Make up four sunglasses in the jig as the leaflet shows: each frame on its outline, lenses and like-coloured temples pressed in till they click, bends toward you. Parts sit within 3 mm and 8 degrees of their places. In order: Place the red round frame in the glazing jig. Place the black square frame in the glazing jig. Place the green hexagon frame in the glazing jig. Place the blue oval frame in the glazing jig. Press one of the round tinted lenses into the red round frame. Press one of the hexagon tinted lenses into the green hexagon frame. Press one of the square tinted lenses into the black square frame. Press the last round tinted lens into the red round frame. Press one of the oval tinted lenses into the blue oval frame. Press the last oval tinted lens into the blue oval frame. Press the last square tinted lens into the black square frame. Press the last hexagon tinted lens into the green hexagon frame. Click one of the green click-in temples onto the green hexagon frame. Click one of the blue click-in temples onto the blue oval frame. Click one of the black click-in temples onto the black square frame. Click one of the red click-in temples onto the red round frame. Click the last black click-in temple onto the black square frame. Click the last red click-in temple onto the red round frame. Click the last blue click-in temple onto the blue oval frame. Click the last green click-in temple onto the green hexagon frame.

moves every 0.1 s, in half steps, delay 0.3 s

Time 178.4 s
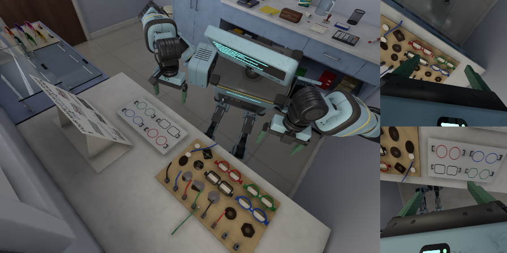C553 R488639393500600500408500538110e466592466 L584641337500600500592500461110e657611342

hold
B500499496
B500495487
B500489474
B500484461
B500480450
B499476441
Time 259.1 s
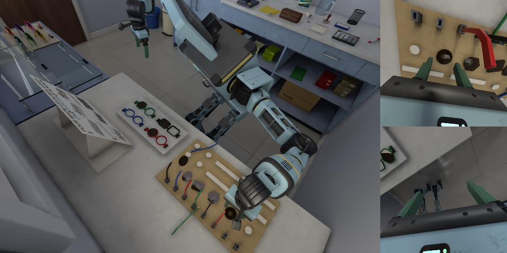C553 R444649491500600500448500586110e466594565 L550685293498600498426500567052e611648340

hold
L500504500
hold
L500500500500500500490
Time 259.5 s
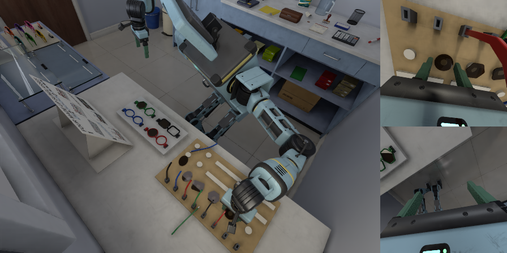C553 R444649491500600500448500586110e466594565 L549692292500600499426501567052e610649340

hold
hold
hold
hold
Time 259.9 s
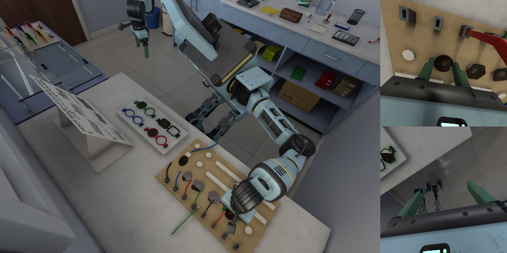C553 R444649491500600500448500586110e466594565 L549693292500600499426501567045e610649340

hold
L500480500500500500505
L498460501
L496442505
L492434513500504500500
L473452535500520500500
L451480557502536499500
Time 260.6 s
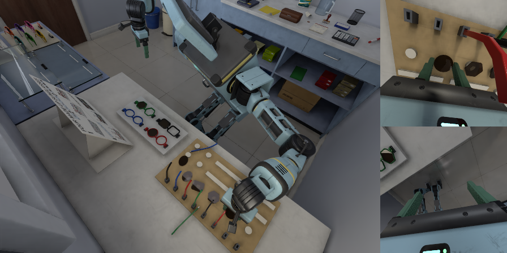C553 R444649491500600500448500586110e466594565 L549690292500600499426501567045e609648339

L435498572502542499500
L430504578500544500500
L427508582500546500500
L427508582502546499500e461498488
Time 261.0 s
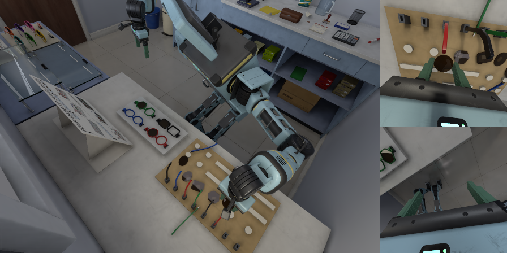C553 R444649491500600500448500586110e466594565 L545679298500600499433501574045e606647338

L426506581502544499500e453494488
L426506581501544502500
L426508581501544502500
L428506579502544499500
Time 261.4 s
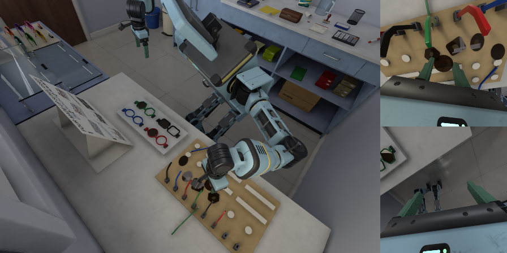C553 R444649491500600500448500586110e466594565 L527680318501600499466501594045e599648336

L428506579502544499500
L426508581500546500500
L426508581500546500500e422498502
L426506581500544500500e418496507
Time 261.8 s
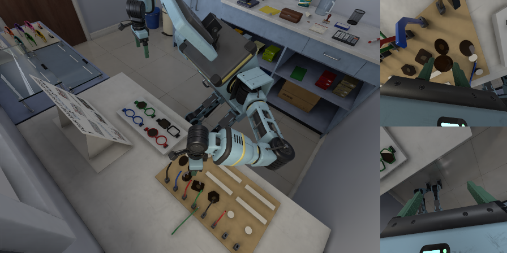C553 R444649491500600500448500586110e466594565 L513681333500600499496501600045e585648334

L426506581501544502500e412498513
L428506579501544502500e411498518
L432506574500540500500e421482522
L441506566500536500500e432476524
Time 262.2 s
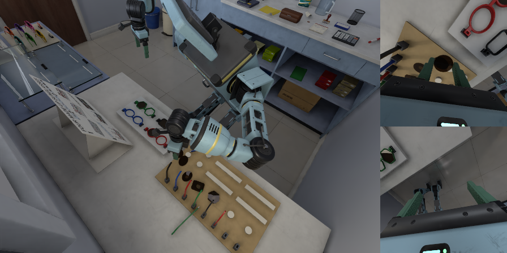C553 R444649491500600500448500586110e466594565 L495683354501600499534501594045e567647334

L457502548501526502500e448490520
L474502529501516502500e472498512
L487502513e483504507
L497500502500502500500e497498502
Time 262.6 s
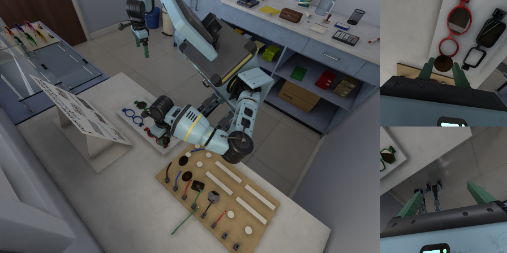C553 R444649491500600500448500586110e466594565 L481684369501600499559501581045e549644339

hold
hold
hold
hold
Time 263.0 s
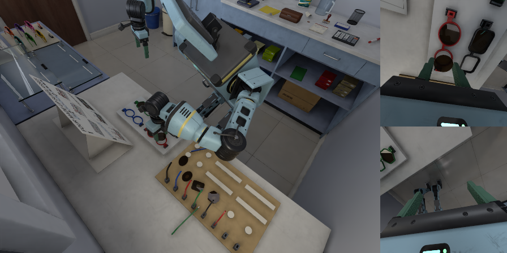C553 R444649491500600500448500586110e466594565 L477685374500600499567500574045e544644341

Re502510499 L498512501
L498524501501500502500
L498526501
L500520500
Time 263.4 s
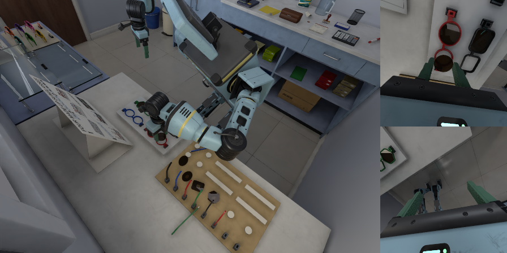C553 R444649491500600500448500586110e466593565 L477685374500600500567500574045e545644341

L501520502
L500516500
L500510500
L500504500
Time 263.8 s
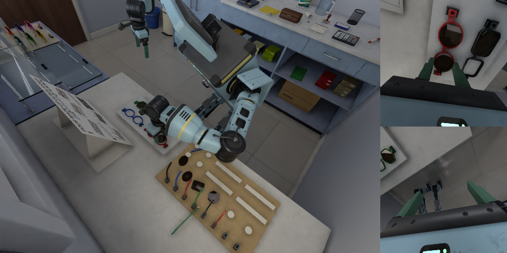C553 R444649491500600500448500586110e466595565 L476690374499600500567500574045e545648340

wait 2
L500500500
L500498500500500500510
L500498500500502500506
hold
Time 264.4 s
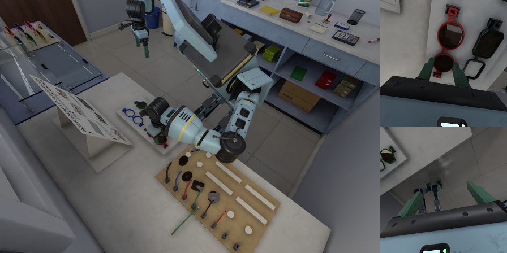C553 R444649491500600500448500586110e466595565 L476691374499600500567500574045e545649340

hold
L500498500
L500494500
L500490500
hold
